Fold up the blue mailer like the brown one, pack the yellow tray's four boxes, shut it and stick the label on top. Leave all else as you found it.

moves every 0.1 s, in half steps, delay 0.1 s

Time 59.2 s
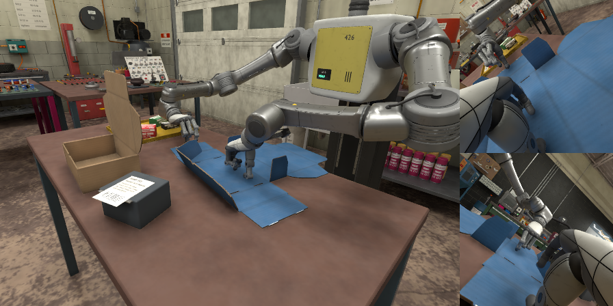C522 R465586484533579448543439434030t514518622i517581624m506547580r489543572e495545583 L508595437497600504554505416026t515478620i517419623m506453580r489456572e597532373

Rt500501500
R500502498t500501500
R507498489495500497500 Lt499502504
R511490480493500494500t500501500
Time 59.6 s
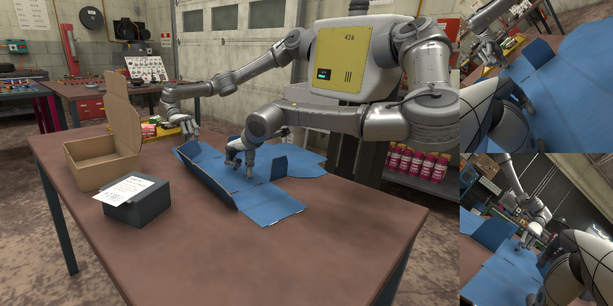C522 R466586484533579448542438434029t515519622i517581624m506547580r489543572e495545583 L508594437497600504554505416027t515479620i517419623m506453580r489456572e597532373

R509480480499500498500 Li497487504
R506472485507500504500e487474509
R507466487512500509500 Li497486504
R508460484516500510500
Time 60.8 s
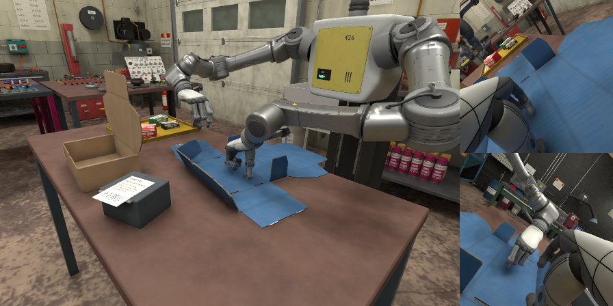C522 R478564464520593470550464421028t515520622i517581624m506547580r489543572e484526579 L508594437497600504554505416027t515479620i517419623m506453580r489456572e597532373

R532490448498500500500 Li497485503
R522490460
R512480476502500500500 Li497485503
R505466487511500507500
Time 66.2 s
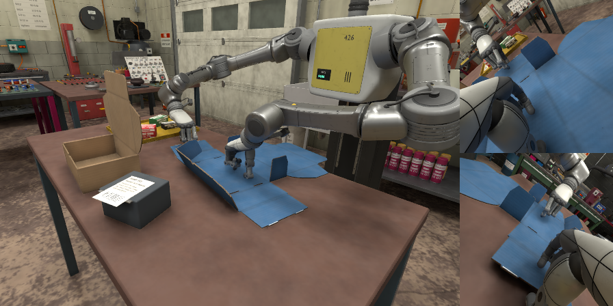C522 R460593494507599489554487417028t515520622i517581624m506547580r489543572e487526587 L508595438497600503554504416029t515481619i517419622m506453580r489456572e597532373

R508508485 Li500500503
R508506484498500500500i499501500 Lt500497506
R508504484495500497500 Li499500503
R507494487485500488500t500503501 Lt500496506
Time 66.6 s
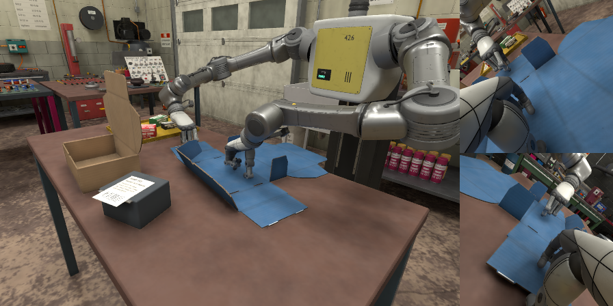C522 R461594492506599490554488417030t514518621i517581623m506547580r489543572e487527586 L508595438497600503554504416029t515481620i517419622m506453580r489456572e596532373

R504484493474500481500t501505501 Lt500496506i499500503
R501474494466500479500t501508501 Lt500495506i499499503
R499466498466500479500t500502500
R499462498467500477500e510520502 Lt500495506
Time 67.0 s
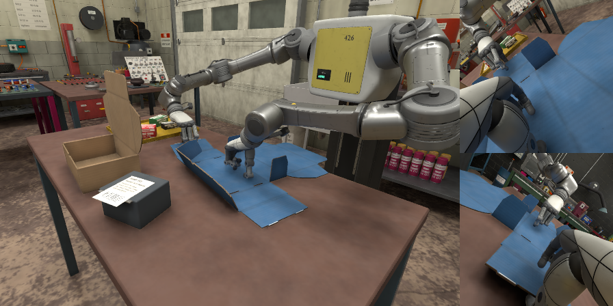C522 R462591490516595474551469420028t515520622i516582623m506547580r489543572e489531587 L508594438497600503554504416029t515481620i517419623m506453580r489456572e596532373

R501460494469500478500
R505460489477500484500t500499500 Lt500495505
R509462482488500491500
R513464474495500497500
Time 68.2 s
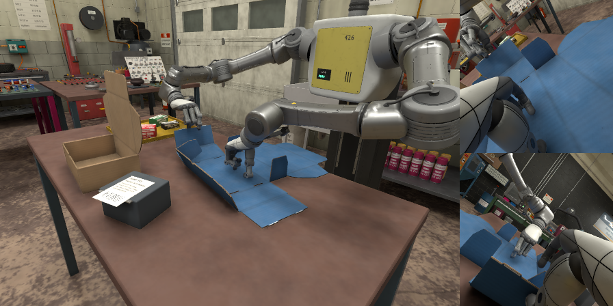C522 R468573481527587458547450427029t515519622i516582623m506547580r489543572e489529588 L508594437498600503554503416028t515480621i516419624m506453580r489456572e596531373

R458568562517500513500t500502500
R469592542516500510500e503514497
R482588520515500508500t500499500e501516488
R492554506509500506500
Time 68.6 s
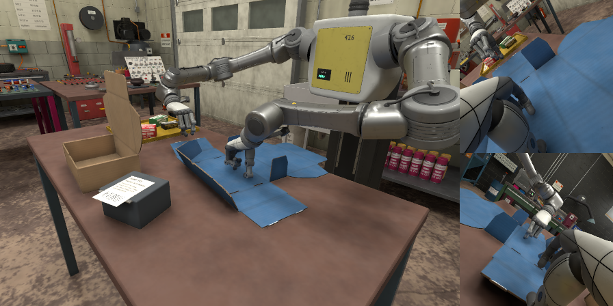C522 R460584494520593468550463422027t515521622i516582623m506547580r489543572e489529590 L508594437497600503554504416028t515480621i516418624m506453580r489456572e596532373

R498520501
Lt501493504
R499502498
Lt501492504
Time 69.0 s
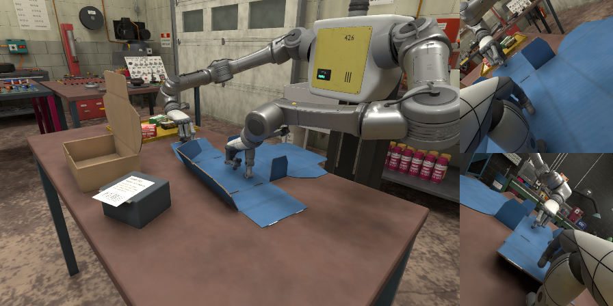C522 R459591495517594472551467421028t515520622i516582623m506547580r489543572e489530589 L508594437497600503554504416028t515480621i516418624m506453580r489456572e596532373

R500506492500500498500
R503510486499500498500
R507510479497500497500 Li500501502
R513504474491500494500
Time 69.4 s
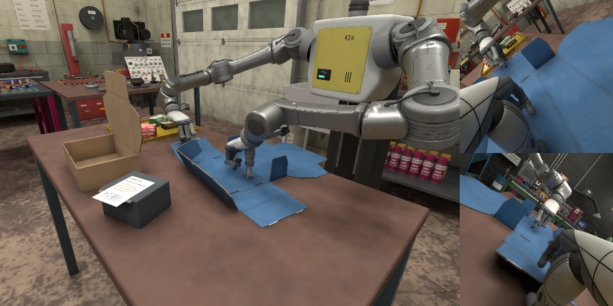C522 R459592493518594472551466421028t515520622i516582623m506547580r489543572e489531587 L508594437497600503554504416028t515480621i516418624m506453580r489456572e596532373

R515494473483500487500
R517486473473500483500
R515478475468500480500
R513476474468500480500 Lt501492503i499501501
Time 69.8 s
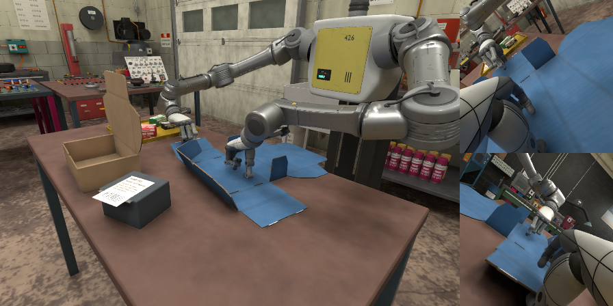C522 R463590488525589461548454426028t515520622i516582623m506547580r489543572e491536585 L508594437497600503554504416028t515480621i517418624m506453580r489456572e597532373

R513480474475500483500
R515484475486500488500e504512491
R512480478497500497500e496492499 Li499502502
R508474484507500504500t500501501 Lt501491504i499502502
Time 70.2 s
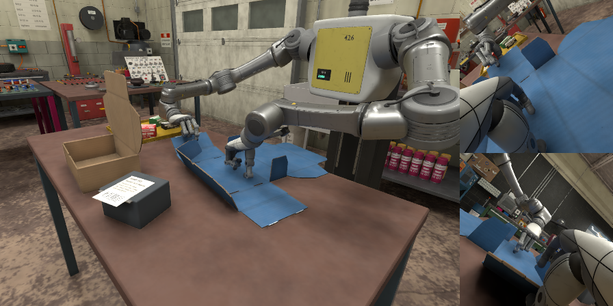C522 R466585482535577446542436435029t515519622i516582623m506547580r489543572e493542583 L508594437497600503554504416028t515480621i517418623m506453580r489456572e597532373

R508466485513500507500
R508460484516500510500t500502501 Lt501491503
R512454476518500511500
R516450469519500513500t501503499
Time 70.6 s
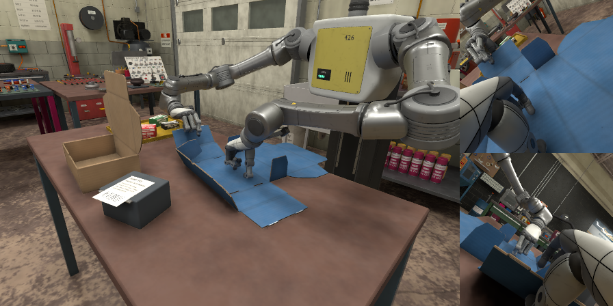C522 R468579479531582452545443431030t514518623i516582623m506547580r489543572e490536585 L508594437497600503554504416028t515480621i516418623m506453580r489456572e597531373

R524452461519500513500e475444492 Lt501490503
R528454453519500513500t501503499e474444481
R533462444516500510500e476454471
R536468441513500507500r500500499 Li499503502
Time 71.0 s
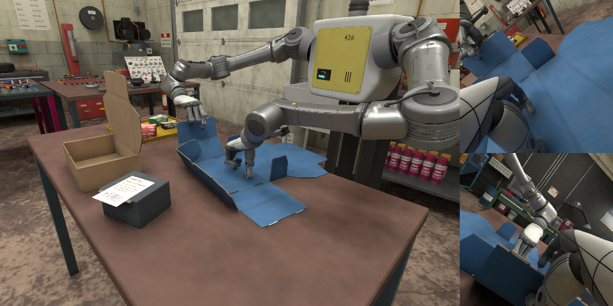C522 R473569472523591465549458424029t515520622i516582623m506547580r489543572e485524583 L508594437497600503554504416028t515480621i516418623m506453580r489456572e597532373

R538478438509500504500
R539484436t501504499
R533490444498500500500t501505499
R525490457494500499500t501507499
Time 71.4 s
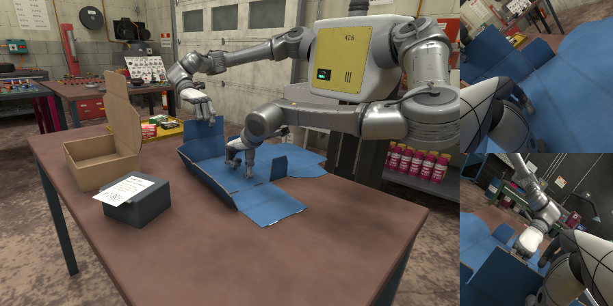C522 R481564460519594472551466421031t514517623i516582623m506547580r489544572e481520574 L508594437497600503554504416028t515480621i516418623m506453580r489456572e597532373

R515482473500502502500 Lt501490503
R503468486511502507500e488462483
R503456488520500511500e482436473
R506456485521496514500t500501500 L502540500t502489502
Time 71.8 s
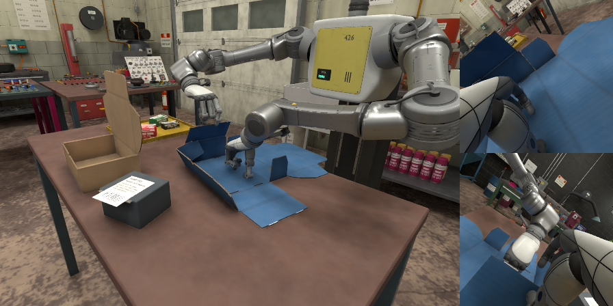C522 R485559453517595473551468420025t515523622i516582623m506547580r489544571e480517569 L508594437497600503554504416028t515480621i516418623m506453580r489456572e597532373

R513490481519488515500t500499500 L504518499
R518528480517480515500t499497500 L505492495
R522550479515474512500 L515460481t501495502
R526550480514474512500 L527428466t500503501
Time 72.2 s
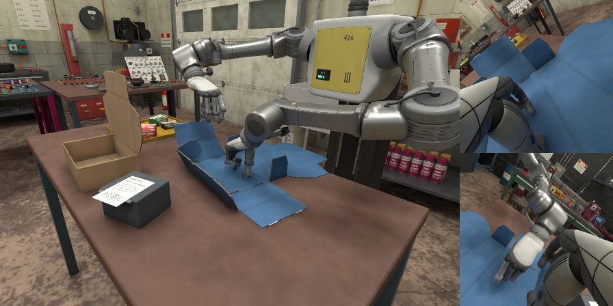C522 R487557450509599488560485421026t515523622i516582623m506547580r489544571e477509560 L508594437498600504554504416018t516470622i516419625m506453580r489456572e597531373

R529552485512478511500 L538414456t499509500i500499499
R524560487510482511500 L542420455t498510499i500498498
R512574493507490506500e507528463 L554432464501500502500
R504584499503496503500 L571448481505500505500
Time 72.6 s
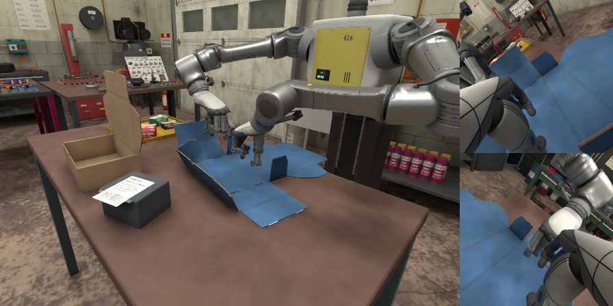C522 R491569447502600498573497432028t515521622i516582623m506547580r489544571e478513549 L514579428497600504554505416024t515476623i516420624m506453580r489456572e605521366

R501576502 L588470502508500510500
R503560503 L595488518509500515500
R501532502 L585496523509500513500
R501512502 L567500519506500510500
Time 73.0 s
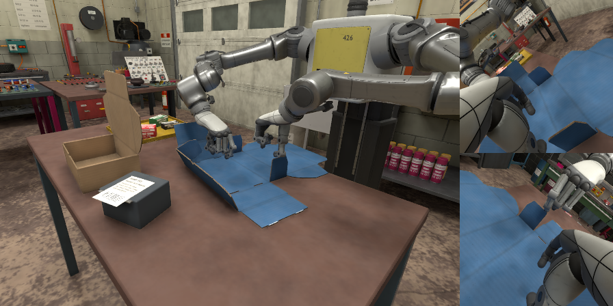C522 R491585446502600500574499433028t515521622i516582623m506547580r489544571e479520546 L531571427489599508554512417028t515480622i516419623m506453580r489456572e625517361

L538500512503500505500
hold
hold
hold
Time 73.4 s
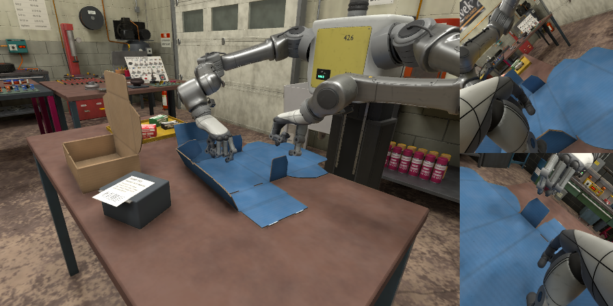C522 R492586446501600500574499433028t515521622i516582623m506547580r489544571e480521546 L540571430484598510553517417028t515480622i516419623m506453580r489456572e635517360

R501500502t500498501i500501501 L501506502t500498500i500502500
R501504502t499494504i500505504 L501512502t501494500i501505500
R501508502498500500500t498491508i500507507 L501518502t501491500i501508500
R501510502t497487510i500509509 L500520502t502489500i501510500
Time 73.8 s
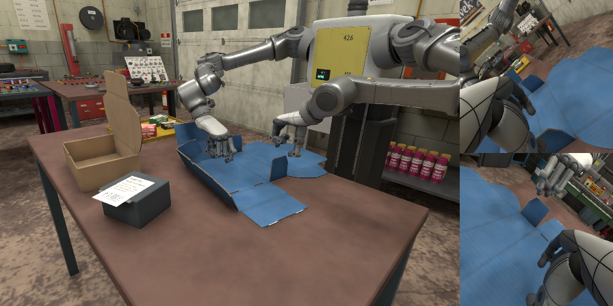C522 R491587446501600500574499433030t514519623i516583625m506547580r489544571e480521546 L539572430485598511553517417025t515478622i517421623m506453580r489456572e634518360

R501510502t498492507i500504506 L500522502t500498499i500503499
R501510502i500504504 L501522504t501489497i502511496m500500498r500500498e496508501
R501510502t500499501 L501522504t500499500i500502500m500500501r500501500
R501508502t500501500 L501522502500500500500t500497501i500503501m500500501
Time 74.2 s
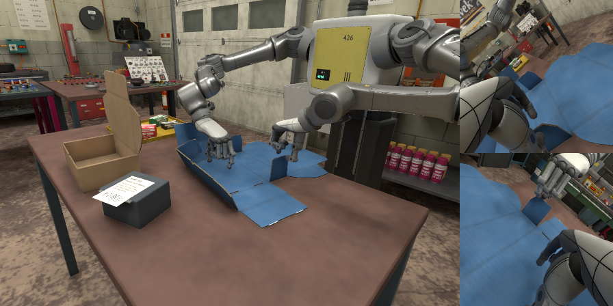C522 R491589446502600499574498433046t512508633i516592634m506547580r489544571e480523546 L539577430485598511553517417012t516469621i518429622m507453580r489456571e634520361

R501506502 L501518502t500496500i500504500m501500500r500500499
R501506502 L502514500t501485495i502514494m500500497r500500497
Lt500499500i500501500m500499500r500499500
L501502502t499505501i499495502m499500501r500500502
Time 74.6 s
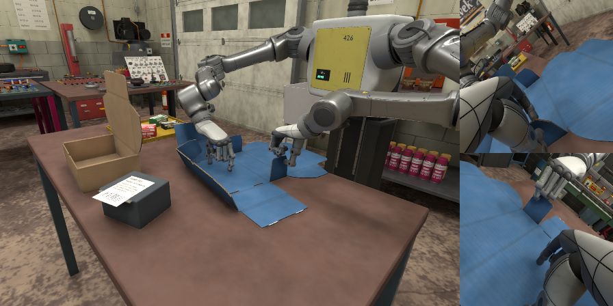C522 R491591446502600499574498433046t512509633i516594635m506547580r489544571e480524546 L539581430485598511553517417000t518462621i519437621m507453579r489457570e634522361

Lt498510503i498491504m500500502
Lt499505502i499496502
R501500502 Lt500499501i500501501
R501504502 Lt501495500i501505500
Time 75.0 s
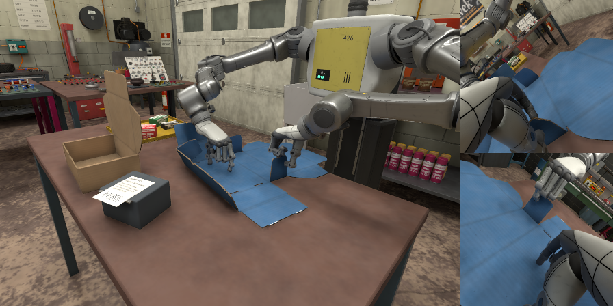C522 R491591446502600499574498433046t512509633i516594635m506547580r489544571e481524546 L539581430485598511553517417008t517467622i518432624m507453580r489457572e634522361

R501510502 Lt501494500i501506500
R501514502 Lt501494500i501506500
R501520502 Lt501495500i500505500
R501526502t500500501 Lt501494500i500506500
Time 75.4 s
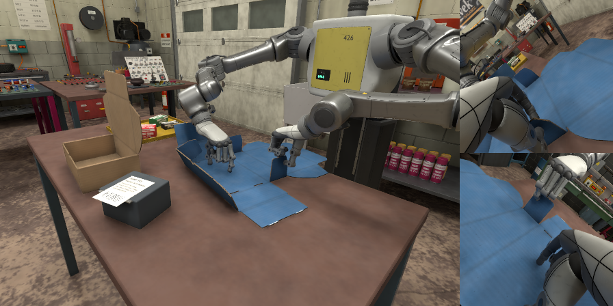C522 R491591446501600499574499433046t512508633i516594635m506547580r489544571e481524546 L539581430485598511553517417000t518461623i519437624m507453580r489457572e634522361

R499530504 Lt501495500i500506500
R499532504499500498500 L492496498500500498500t500497499i500503499
L487492495499500496500t501488495i502511493m500500498r500500498
L478486490496500491500t502479489i504520486m500500496r500500497
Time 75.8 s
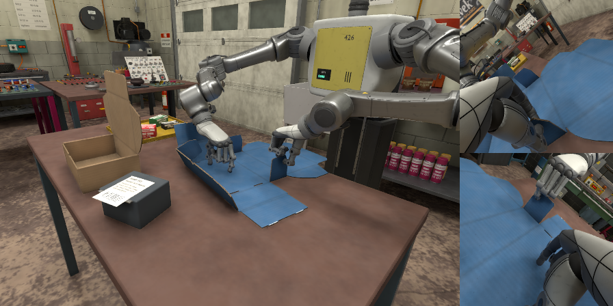C522 R492591446500600499574499433047t512507633i516593634m506547580r489544571e481524546 L539581430485598511553517417000t518457623i519441625m507453580r489457572e633522361

Rt500502501i500502500 L470482486495502488500t503474485i506524482r500500497
L463480482495502486500t503475485i505523483m500500497r500500497
L458482479493502486500t503473485i505524483m500500497r500500497
Rt500502501 L455484481493500486500t503473486m500500497r500500497
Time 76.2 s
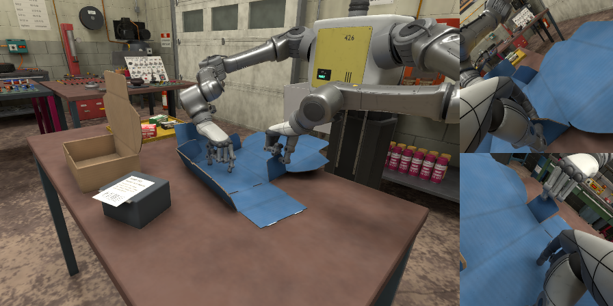C522 R491591446500600499574500432047t512507633i515593634m506547580r489544571e481524546 L535579427493599508554510416000t519456622i520443623m507453576r489456568e626519361

Ri502502501 L453488480493500486500t503473486m500500497r500500497
L453494480493500486500t503473485m500500497r500499497
L454502478493502486500t503474485m500500497r500499497
Ri503501501 L455510481497508489500t503474485i505523484m500500497r500499497
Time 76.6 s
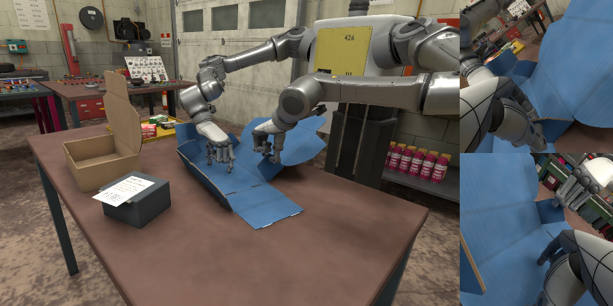C522 R491591446499600499573500432047t512507633i515594634m506547580r489544571e481524545 L527577423504600504554501416000t519456623i520443623m507453572r489456564e614516362

Rt500502501i503501501 L457516483500516492500t503474485m500499497
L462520488502524492500t503474485r500499498
Rt500502500 L464524495503530495500t503474485m500499498
Ri503501500 L472522505503536497500t503474486r500499499
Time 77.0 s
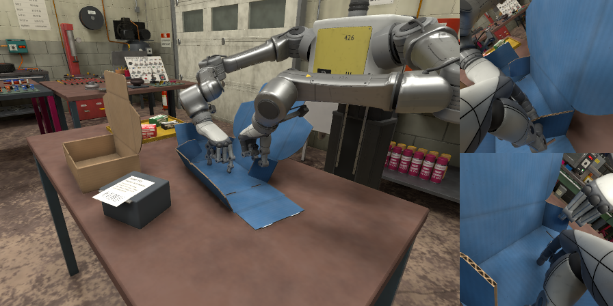C522 R491591446499600499573500432047t512508633i515594635m506547580r489544571e481524546 L519579420512599502545497411000t519456622i520443623m507452569r489455561e603517366

R502530507 L479520511500538498500t503474486r500499499
R504516507t500503500 L484522513498536500500t503474486
R504498507 L491526510500530502500t503474486
R504480507t500502501i502499501e496488501 L498528508500518502500t503474486
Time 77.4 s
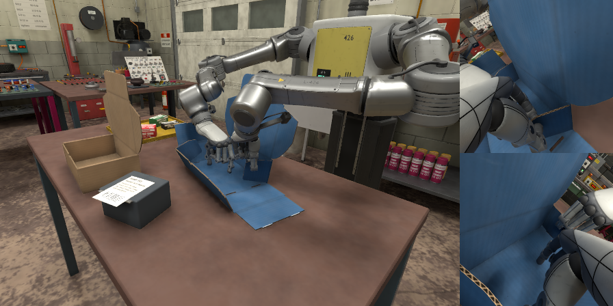C522 R491591446500600499574499432047t512508633i517595634m506547580r489544571e481524546 L514583421515599500521497402000t519456622i520443623m507452568r489454560e591520371

R503466505i500499501 L505526505t503474486
R504472501t500499500i498499500 L510520502t503474486i505523485
Rt500498499 L510516501498500500500t503473486i505523484
R502498500 Lt503473486
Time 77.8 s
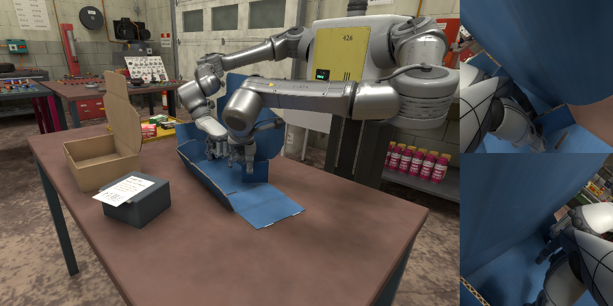C522 R491587447501600499574498433045t512510634i518594635m506547580r489544571e480521547 L513585422514599499514497401000t519456622i520443623m507452568r489454560e589521373

Rt500499500 Lt503473486
R500496500t500501498i499498498 Lt503473487
R492482500495504495500t501505495i500495495 Lt503473487
R484462500490508489500t502508492i500492492 L506518500t503473486
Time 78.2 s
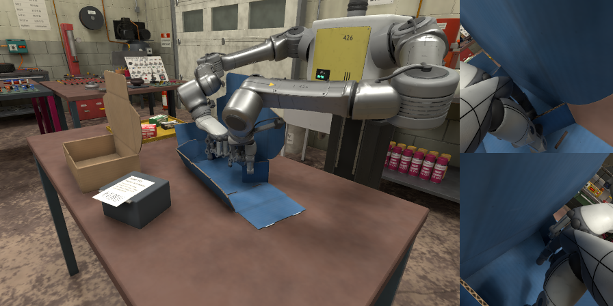C522 R491587447501600498574498433046t512509633i516593634m506547580r489544571e480521547 L513585422514599499513497401000t519456622i520443623m507452568r489454560e589521373

R476444498484512483500t502509491i500491490 L506520500t503473486
R471434491480516481500t501504495i500496495 L508522502t503473487
R465446468478514480500t501502497i500496497 Lt503473487
R465466444476510480500t500501499 L508524500t503473487
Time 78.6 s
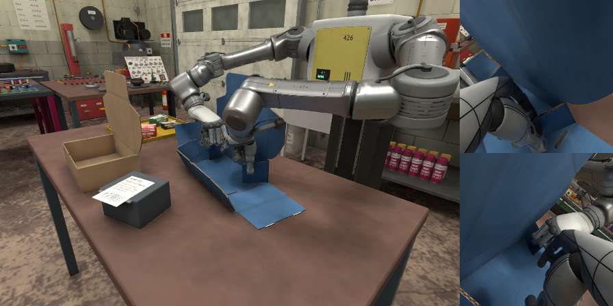C522 R487576445511599487567483428031t514518623i516583624m506547580r489544571e479521552 L513585422514599499514497401000t519457621i520443622m507452568r489454560e588521373

R467484426474506479500e513534439 Lt503473487
R469494418474506479500t499499502e519536424 Lt503473487i505523485
R470498416474506479500t500504501i501495499m500500499r500500499e526536414 Lt503473487
R469502418474506479500t500501500i500500499m500500501r500500501 Lt503473487
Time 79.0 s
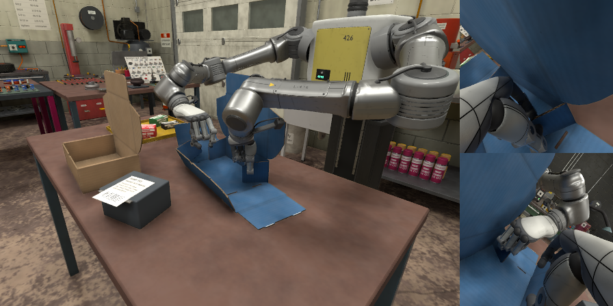C522 R480571431525592469559461429029t514519623i516581624m506547580r489544571e482527542 L513585422514599499513497401000t519457621i520443622m507452568r489454560e588521373

R472518425478506482500i500499499m500500501r500500501 Lt503473487
R479538437483504487500t500500499i499503501m500500501r500500501 Lt503473487
R491552463489504493500 Lt503473487
R499554487 Lt503473487
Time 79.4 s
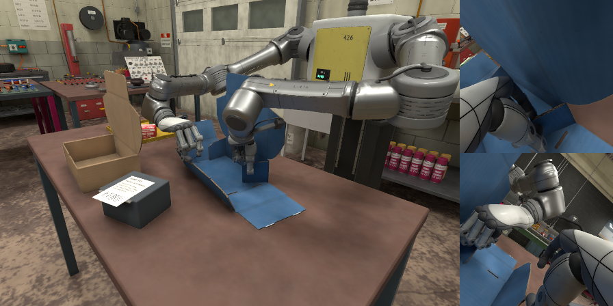C522 R474574415536582455550442435027t515520623i517580623m506547580r489544572e489532522 L513585422514599499513497401000t518457621i520443622m507452568r489454560e588521373

R507528506 Lt503473487
R515496512 Lt503473487
R523482516 Lt503473487
R525482517e485504535 Lt503473487
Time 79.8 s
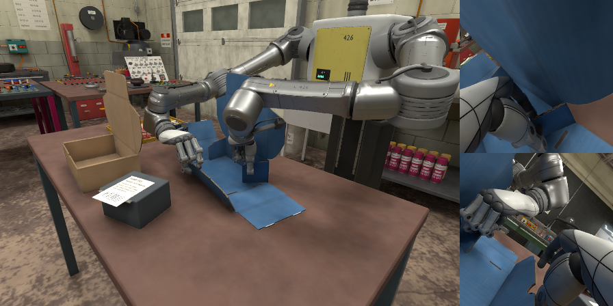C522 R476580414536580453549441436028t515520622i516581624m506547580r489544572e492536521 L513585422514599499513497401000t518457621i520443622m507452568r489454560e589521373

R523488514 Lt503473487
R520490511 Lt503473487
R520494511 Lt503473487
R519494513 Lt503473487
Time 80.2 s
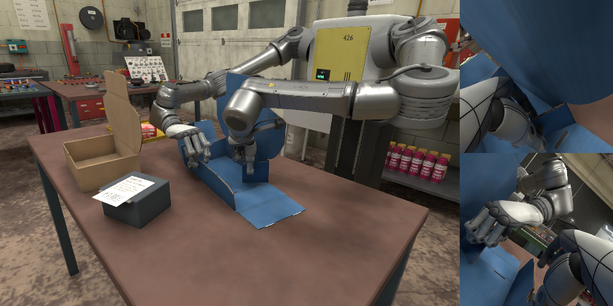C522 R480577416535581453549441436028t515520622i516581624m506547580r489544572e489537529 L513585422514599499514497401000t518457621i520443622m507452568r489454560e589521373

R516496510 Lt503473487
R508494508 Lt503473487
R492482515 Lt503473487
R473464524 Lt503473487
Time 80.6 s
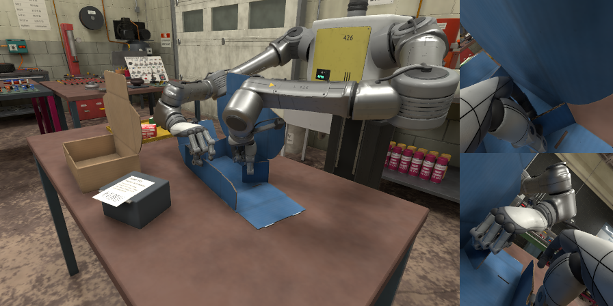C522 R483576418535581453549441436029t514519623i516581624m506547580r489544572e489538533 L513585422514599499513497401000t518457621i520443622m507452568r489454560e589521373

R457448541 L506522500t503473487
R447440555e478464531 Lt503473487
R446448569498506500500e480472557 Lt503473487
R449462580497512497500e487488577 Lt503473487
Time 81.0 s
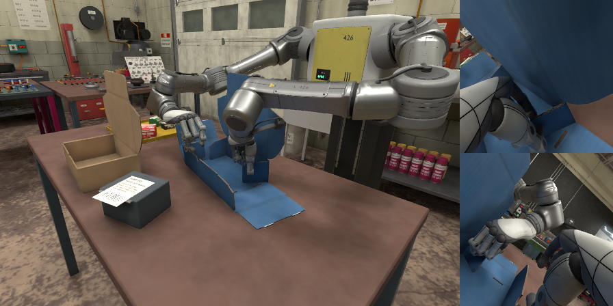C522 R475567426535581452549441436028t515520622i516581624m506547580r489544572e485533539 L513586422514599499514497401000t518457621i520443622m507452568r489454560e589521373

R454474592495516497500e495500594 Lt503473487
R458478595495518497500e500500597 Lt503473487
R460480595495518497500e505500594 Lt503473487
R460482595495518495500e509498589 Lt503473487
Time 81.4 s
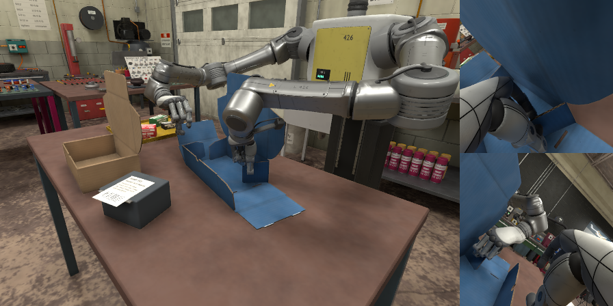C522 R465560444531579446541438433028t515520622i516581624m506547580r489544572e483531559 L513586422514599499514497401000t518457621i520444622m507452568r489454560e589521374

R460482593495518495500e512496583 Lt503473487
R460482593495518497500e517496581 Lt503473487
R464486594495518497500e519494579 Lt503473487
R467490597495516497500 Lt503473487
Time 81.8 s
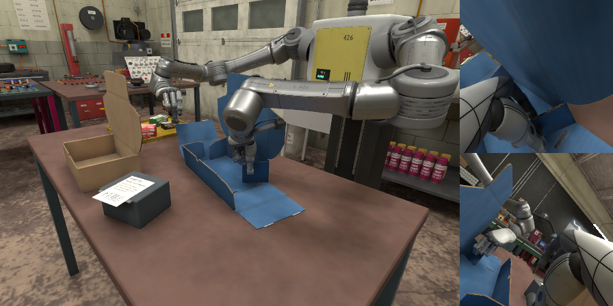C522 R456556464525576440530435430028t515520622i516581624m506547580r489544572e486530579 L513586422514599499514497401000t518457621i520444622m507452568r489454560e589521374

R477496599499514498500 Lt503473487
R487504600500514500500 Lt503473487
R494510599500512500500e538490578 Lt503473487
R498512598500512500500e540498570 Lt503473487
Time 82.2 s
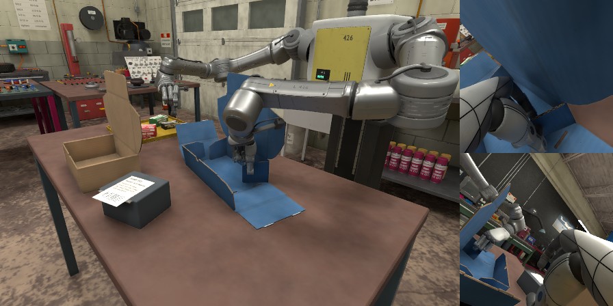C522 R450555485518574435521433429028t515520622i516581624m506547580r489544572e492529597 L513586422514599499513497401000t518457621i520444622m507452568r489454560e589521374

R499512584500510498500e540510555 Lt503473487
R500510564500506498500 Lt503473487
R499506535 Lt503473487
R499502510500502500500 Lt503473487
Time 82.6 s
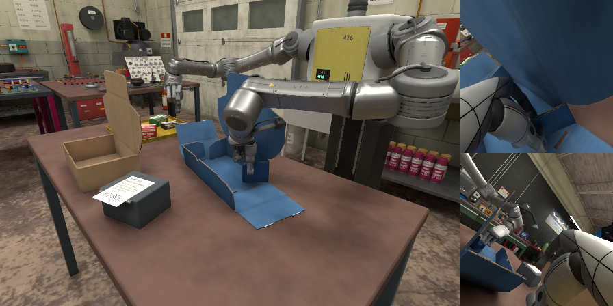C522 R449557504514574434515433428028t515520622i516581624m506547580r489544572e501529610 L513586422514599499513497401000t518457621i520444622m507452568r489454560e588522374

Lt503473487
Lt503473487
R502498499 Lt503473487
Lt503473487
Rt500499501i500501501 Lt503473487
Rt499495506i501508507m500501512 Lt503473487
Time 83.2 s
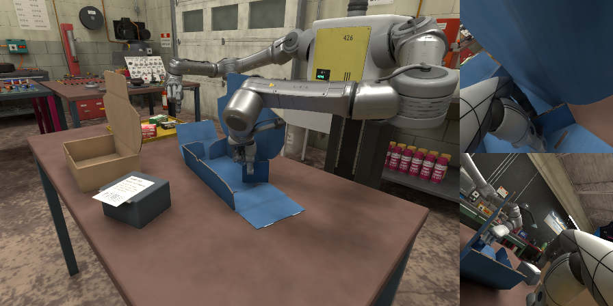C522 R449558505513574434514433428028t515520622i516581624m506547580r489544572e502529611 L513586422514599499513497401000t518457621i520444622m507452568r489454560e588521374

Rt496484511i504520511m499515536 Lt503473487
Rt495475510i508526509m499539550 Lt503473487
Rt496477505i507518505m501562541 Lt503473487
Ri505507501m501546520 Lt503473487
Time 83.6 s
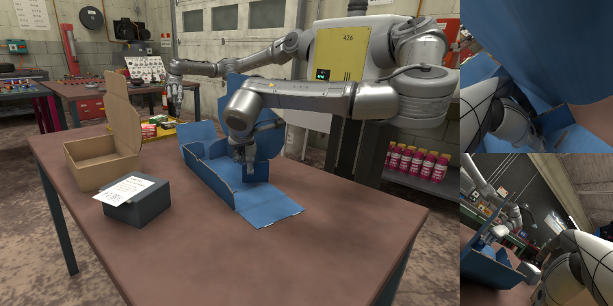C522 R449558505513574434514433428071t510501634i522606635m505570625r489544572e502529611 L513586422514599499513497401000t518457621i520444622m507452568r489454560e588521374

Rt499493499i503504500m501527503 Lt503473487
Rm500511499 Lt503473487
Lt503473487
R502504499t500503500i500495500m500494500 Lt503473487
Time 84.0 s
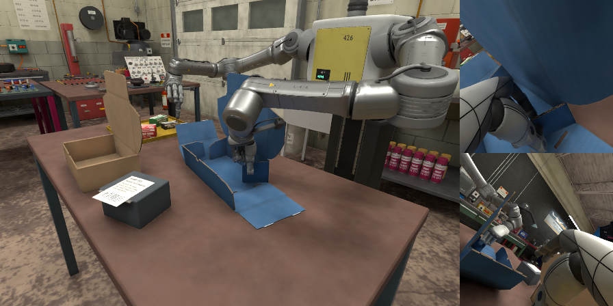C522 R449558505513574434514433428104t509490633i526612635m506610635r489544572e502529611 L513586422514599499513497401000t518457621i520444622m507452568r489454560e588521374

R503516497t501506501i500491501m500488501 Lt503473487
R505528495t501509500i500489500m500487500 Lt503473487
R507538496502500500500t502510500i500490500m500490500 Lt503473487
R510542494t502511500i500490500m500490500 Lt503473487
